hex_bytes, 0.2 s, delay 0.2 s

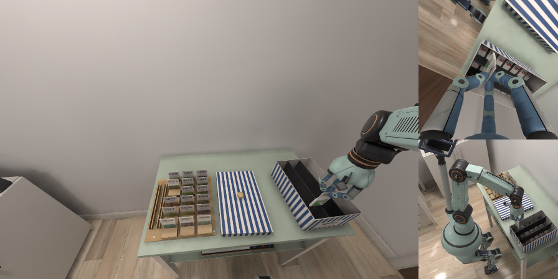R 405 432 247, 0 100 -1, -12 2 99, 0, tips 0 -7 147, 6 5 146, -5 5 147. Base. Camera 622, 0 64 77, 100 0 0

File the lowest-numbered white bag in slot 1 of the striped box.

8147F68B68057D381FFFF800800800800800800800800800800800800
